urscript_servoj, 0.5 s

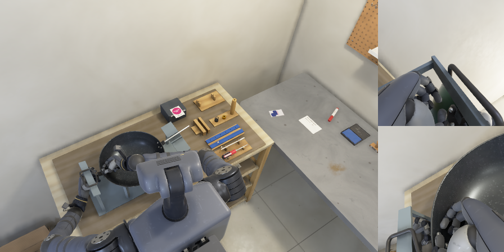R joints 46 17 -70 96 19 -54 132, 554 115 177, 14 87 -48, 84 -36 -41, 4, tips 18 33 106, 18 61 108, 6 44 74, -10 40 66, -21 39 59. L joints 43 35 -90 54 45 69 115, 559 136 164, -4 -94 35, -99 -1 -14, 4, tips 17 -33 106, 18 -61 108, 7 -43 73, -10 -41 62, -22 -40 57. Torso joints 774. Base. Camera -294 184 1478, 52 -34 -78, -52 -85 2
servoj([0.7979, 0.2972, -1.2171, 1.6789, 0.3326, -0.9476, 2.2969]) # right
rq_move(245) # right
set_thumb([0.018, 0.033, 0.106]) # right
set_index([0.018, 0.061, 0.108]) # right
set_middle([0.006, 0.044, 0.074]) # right
set_ring([-0.010, 0.040, 0.066]) # right
set_little([-0.021, 0.039, 0.059]) # right
servoj([0.7526, 0.6041, -1.5791, 0.9443, 0.7933, 1.2101, 2.0089]) # left
rq_move(244) # left
set_thumb([0.017, -0.033, 0.106]) # left
set_index([0.018, -0.061, 0.108]) # left
set_middle([0.007, -0.043, 0.073]) # left
set_ring([-0.010, -0.041, 0.062]) # left
set_little([-0.022, -0.040, 0.057]) # left
set_torso([0.774])
set_base([0.000, 0.000, 0.0000])

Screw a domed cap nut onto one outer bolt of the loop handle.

servoj([0.7980, 0.3031, -1.2153, 1.6852, 0.3361, -0.9487, 2.2952]) # right
rq_move(246) # right
set_index([0.018, 0.060, 0.108]) # right
set_middle([0.006, 0.044, 0.075]) # right
set_little([-0.021, 0.040, 0.059]) # right
servoj([0.7485, 0.6143, -1.5706, 0.9803, 0.8017, 1.1872, 1.9855]) # left
set_index([0.018, -0.060, 0.107]) # left
set_middle([0.007, -0.043, 0.074]) # left
set_ring([-0.010, -0.041, 0.066]) # left
set_little([-0.021, -0.039, 0.060]) # left
set_base([0.000, 0.000, 0.0004])
